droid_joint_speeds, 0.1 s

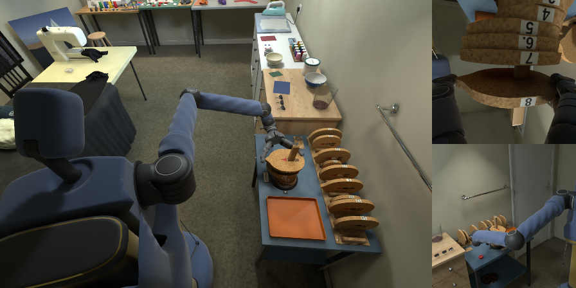R joints 80 7 106 94 51 74 -113, 265 -763 173, -99 9 -6, -9 -100 2, 152, tips 0 -103 169, 15 102 171, -15 102 170. Torso joints 618. Base. Camera -281 -339 1060, 63 -9 -77, -20 -98 -5

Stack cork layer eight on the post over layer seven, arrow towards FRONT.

[0.00, 0.02, 0.07, -0.02, 0.00, -0.06, 0.07, 0.00, 0.000, 0.000, 0.000, 0.000, 0.000, 0.000, 0.000, 0.000, 0.000, -0.001, 0.000, 0.000, 0.00]
